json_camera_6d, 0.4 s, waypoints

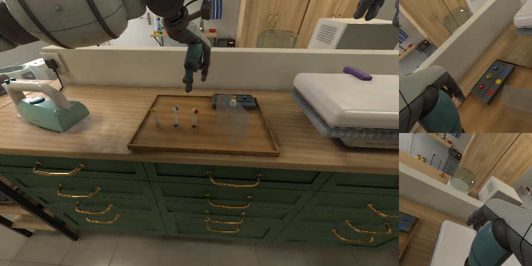R 349 -231 306, 0 76 65, 31 -61 73, 119, tips 21 -14 152, 30 130 154, 6 130 155. L -8 -171 520, -3 78 62, -46 55 -70, 55, tips 22 -4 153, 22 -104 155, 9 -54 93. Camera 341, 0 -76 -65
{"right": {"position": [0.349, -0.231, 0.306], "rotation": [-0.950, -0.202, 0.237, 0.312, -0.613, 0.726], "gripper": 0.119, "thumb": [0.021, -0.014, 0.152], "index": [0.030, 0.130, 0.154], "middle": [0.006, 0.130, 0.155]}, "left": {"position": [-0.008, -0.171, 0.520], "rotation": [0.890, 0.302, -0.342, -0.455, 0.546, -0.703], "gripper": 0.055, "thumb": [0.022, -0.004, 0.153], "index": [0.022, -0.104, 0.155], "middle": [0.009, -0.054, 0.093]}}

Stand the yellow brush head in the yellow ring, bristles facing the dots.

{"right": {"position": [0.349, -0.231, 0.306], "rotation": [-0.950, -0.201, 0.238, 0.312, -0.612, 0.726], "gripper": 0.119, "thumb": [0.021, -0.014, 0.152], "index": [0.030, 0.130, 0.154], "middle": [0.006, 0.130, 0.155]}, "left": {"position": [-0.100, -0.138, 0.482], "rotation": [0.758, 0.426, -0.494, -0.653, 0.482, -0.585], "gripper": 0.031, "thumb": [0.022, -0.021, 0.153], "index": [0.023, -0.086, 0.155], "middle": [0.009, -0.054, 0.092]}}
